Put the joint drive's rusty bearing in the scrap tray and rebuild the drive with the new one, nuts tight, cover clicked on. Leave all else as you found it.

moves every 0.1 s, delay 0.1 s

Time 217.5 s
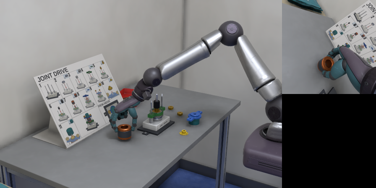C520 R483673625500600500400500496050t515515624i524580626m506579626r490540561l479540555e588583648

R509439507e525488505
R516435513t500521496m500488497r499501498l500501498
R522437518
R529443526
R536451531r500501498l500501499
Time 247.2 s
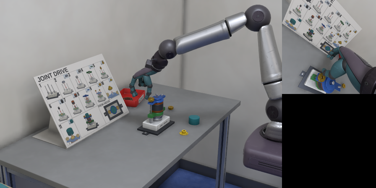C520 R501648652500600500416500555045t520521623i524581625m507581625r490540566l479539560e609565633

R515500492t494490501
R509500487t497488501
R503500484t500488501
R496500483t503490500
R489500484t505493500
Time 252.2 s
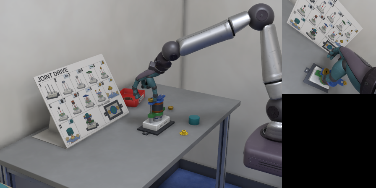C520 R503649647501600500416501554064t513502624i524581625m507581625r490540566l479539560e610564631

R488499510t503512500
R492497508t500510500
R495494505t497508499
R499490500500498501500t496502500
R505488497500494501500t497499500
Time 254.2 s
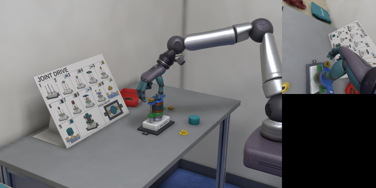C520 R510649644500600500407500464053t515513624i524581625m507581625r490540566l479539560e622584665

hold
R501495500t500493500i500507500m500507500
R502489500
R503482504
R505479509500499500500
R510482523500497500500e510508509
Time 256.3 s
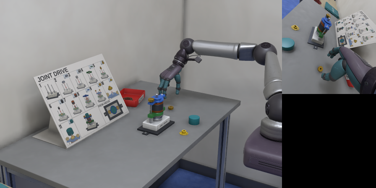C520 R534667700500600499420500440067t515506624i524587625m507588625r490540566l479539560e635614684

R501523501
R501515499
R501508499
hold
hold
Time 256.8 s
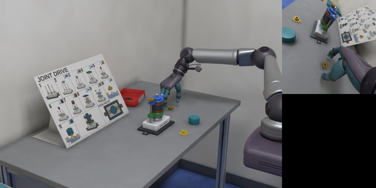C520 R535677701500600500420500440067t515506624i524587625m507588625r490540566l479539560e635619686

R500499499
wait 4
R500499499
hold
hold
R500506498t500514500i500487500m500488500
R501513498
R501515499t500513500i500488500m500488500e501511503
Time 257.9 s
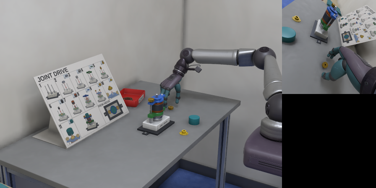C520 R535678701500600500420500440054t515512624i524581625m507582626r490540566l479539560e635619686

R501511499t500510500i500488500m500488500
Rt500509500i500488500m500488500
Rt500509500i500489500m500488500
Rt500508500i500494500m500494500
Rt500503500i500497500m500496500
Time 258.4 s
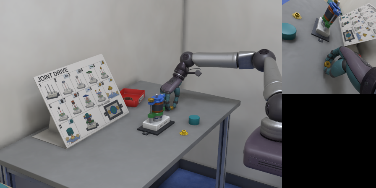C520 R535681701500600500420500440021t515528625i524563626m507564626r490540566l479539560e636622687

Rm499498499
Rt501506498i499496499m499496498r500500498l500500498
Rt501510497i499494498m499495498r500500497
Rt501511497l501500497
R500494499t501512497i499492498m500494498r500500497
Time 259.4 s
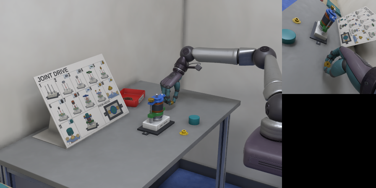C520 R535673701500600500420500439018t515529624i524562626m506561625r490540560l479540554e636618686

R493437476500491500500e487476491
R490441467500487500500r500501498l500501498
R487452457500483500500
R484463449500480500500
R483473445500479500500t500512497r499501499l500501499
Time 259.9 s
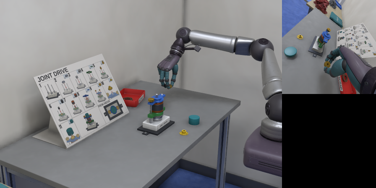C520 R531650689500600500431500428018t515529624i524562626m506561625r490541557l479541551e630608682

R483479444500479500500e471494495
R484486448500481500500e472498496
R486492454500482500500
R489500463500486500500
R492506472500489500500
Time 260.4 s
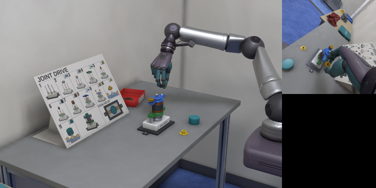C520 R524643669500600500454500411018t514529624i524561626m506561625r490542556l478542551e620605680

R496509482
R499509491499497500500
R500506496
hold
hold
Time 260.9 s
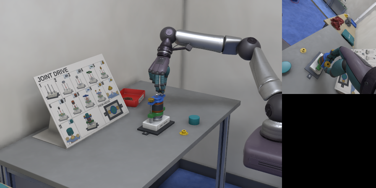C520 R522646663500600500461500408018t514529624i524561626m506561625r490542556l478542551e616607680

hold
R501502499
R501504499
R501505499
R501504499
R501504499t502512497m500496499r500501499
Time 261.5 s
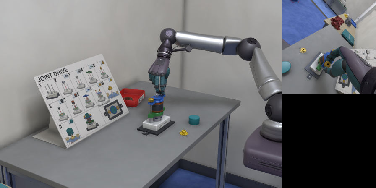C520 R522647663500600500461500408018t514529624i524561626m506561625r490542556l478542551e616607680

R501503499501503500500
R501502499501520500500
R501501499501539500500e537477493
R501501499500555500500
R501501499500562500500
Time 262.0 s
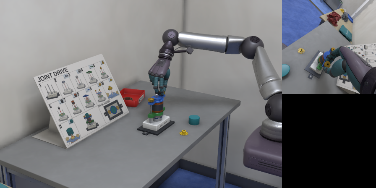C520 R522648663500600501445501416018t514528624i524561626m506561625r490543556l478542551e621604679

R501501499500564501500
R501501499500565501500
R501501499500564501500
R501502499500564500500e487425402
R502502499500562500500
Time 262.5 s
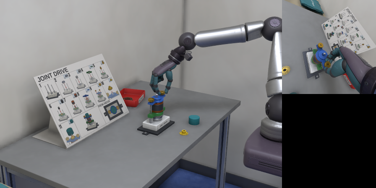C520 R522648663501600500401501489018t514529624i524561626m506562626r490543556l478542551e634578660

R502501499501560501500t505512497
R502501499501558501500e468472426
R502500499501557501500
R502500499501558501500
R502500499501560500500i498492497m500494498
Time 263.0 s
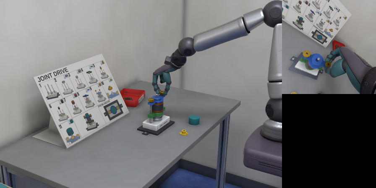C520 R522649663501600499426501567018t514529624i524562626m506563626r490543556l478542551e622560626

R501500499502553500500e466507504
R501500498502536500500
hold
hold
hold
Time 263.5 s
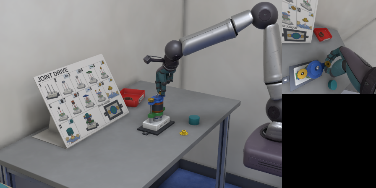C520 R522648663500600500479500598018t515530624i524562626m506562626r490543556l478542551e611562625

hold
R501499500
hold
hold
hold
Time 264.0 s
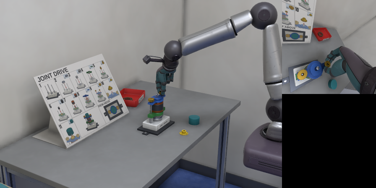C520 R522648663500600500481500598018t516530624i524563626m506562626r490543556l478542551e611562625

R501499500
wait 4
R501500499499478500500t501505499i499495499m500497499
R501501498499456500500t500501500i500500501m500500501
R502501498499442500500t500498500i500502500m500502500
R501501498500441501500t500496500i500504500m500504500e532498507
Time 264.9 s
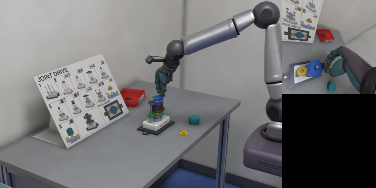C520 R522648663501600499463501593019t516529624i524563626m506562626r490543556l478542551e615561624

R496500502501452501500t500489500i500510499m500512499r500499502l500499501
R486498509501469502500t499485500i500519498m500520498r500498506l501498505
R479497512i500514499m500517499r500499504l500499504
R478498506i500507500m500507500r500499503l501498504
R480499500t500498500r500499505l500499504
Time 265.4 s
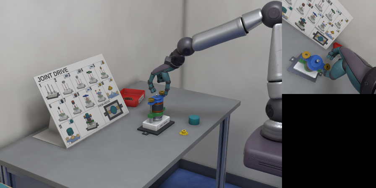C520 R519648664500600500416500555052t515514624i524581625m506582625r490541560l478540554e622562631

R482499499t501505500m500497500l501499504
R484499503t502509500i500499500r500500504l500501503
R487500509t500511500l501500502
R493500512t499511500r500500501
R501500514t497508500
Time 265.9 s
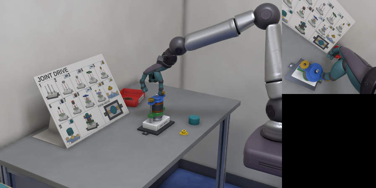C520 R511648665500600500416500554056t517510624i524581625m506581625r490540565l479539559e617564635

R508499512t498503500
R513499512t498500500
R515499509t498498500
R517500505t498495500
R517500499t497492500
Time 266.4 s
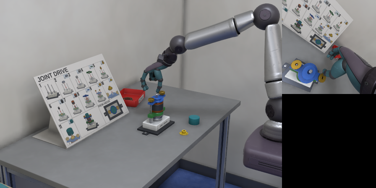C520 R513648670500600500416500554045t517521624i524581625m506581625r490540566l479539560e618565637

R515501493t497490500
R511501488t499487500
R504501484t501487501
R497500483t504488501e498499498
R490499484t507492501e493501501
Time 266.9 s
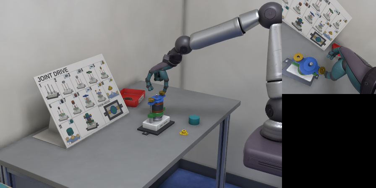C520 R518648669500600500416500554052t509513623i524581625m506581625r490540566l479539560e621563633

R486499488t509497501
R483499494t509503501
R484500501t507508500
R486500507t504511500
R492500511t500509500
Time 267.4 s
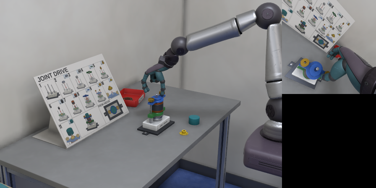C520 R512648665500600500416500554061t518505624i524581625m506581625r490540566l479539560e618564635

R501499513t498507500
R508499512t497503500
R513499512t495500500
R515499509
R518500505t493495500
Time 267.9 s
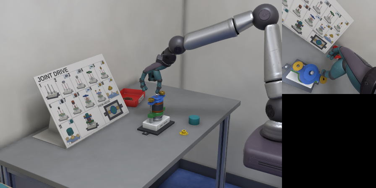C520 R511648669500600500416500554048t520518624i524581625m506581625r490540566l479539560e617565637

R518501499t492491500
R516501493t494488500
R511501488t497486501
R504500485t501488501
R497500484t503491500
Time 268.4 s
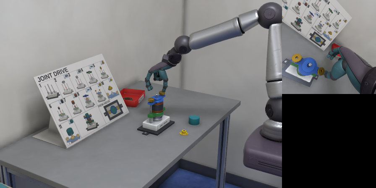C520 R517648670500600500416500554052t510514624i524581625m506581625r490540566l479539560e621563634

R490499485t505496500
R486499489t506500500
R483499494t507504501
R483499501t507508501
R486500508t505511501
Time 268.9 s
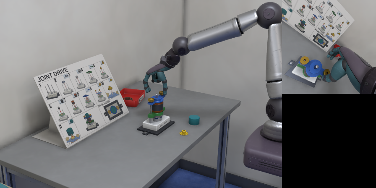C520 R514648665500600500416500554065t513501624i524581625m506581625r490540566l479539560e619563633

R492500512t502513500
R500500513t500510500
R508499513t498507499e506502507
R513498512t497500500
R515499509t496497500
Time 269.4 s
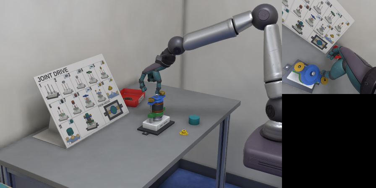C520 R511649669500600500416500554049t519517624i524581625m506581625r490540566l479539560e616565637

R517500505t495494500
R517501498t495491500
R516501493t495488501
R511501487t498486501
R504500484t501486501
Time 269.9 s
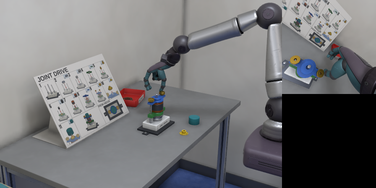C520 R516648671500600500416500554046t512520623i524581625m506581625r490540566l479539560e621564635

R497500483t503489500
R490500484t505494500
R486499488t507498500
R483499494t508503501
R484499501t508507501
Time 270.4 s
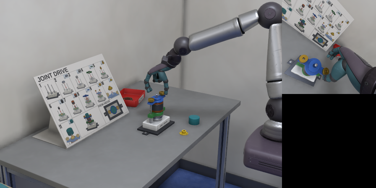C520 R515649665500600500416500554064t510502624i524581625m506581625r490540566l479539560e620563633

R486500507t505510501
R491500511t502512500
R500500513t500509500
R508499512t498507499
R513498511t497502500
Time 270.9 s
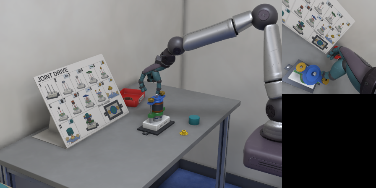C520 R510649668500600500416500554053t519513624i524581625m506581625r490540566l479539560e616565637

R515499510t494499500
R517500506t493495500
R518500500t492492500
R516501493t493489500e510496494
R511501488t496486501
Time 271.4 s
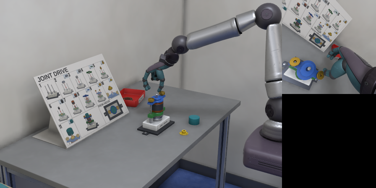C520 R515648671500600500416500554044t515522623i524581625m506581625r490540566l479539560e619564636

R504500484t499486501
R503500483t503489501
R509500482t505493500
R514500484t507498500
R513500490t504504500
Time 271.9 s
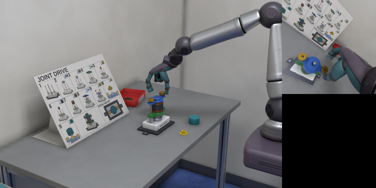C520 R518649666500600500416500554060t511506624i524581625m506581625r490540566l479539560e622562632

Rt502506500
Rt501506500
Rt500504500
hold
hold
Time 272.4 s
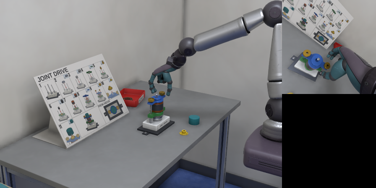C520 R521649663500600500416500554053t515512624i524581625m506581625r490540566l479539560e624561629

hold
R502499500
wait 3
R493499505
R486499509
R481499506
R482500500
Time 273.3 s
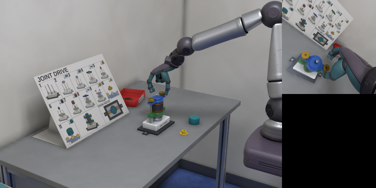C520 R518649665500600500416500554055t515511624i524581625m506581625r490540566l479539560e622562631

R482499498
R482499501t501509500
R485499507t501511500
R489499511t499513500
R498499514t498511500
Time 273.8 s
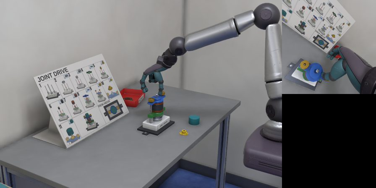C520 R511649665500600500416500554056t518510624i524581625m506581625r490540566l479539560e617564635

R505499514500500500500t497506500
R511499512t499499500
R514499510t499496500
R516500507t499494500
R518501502t498492500e512497497
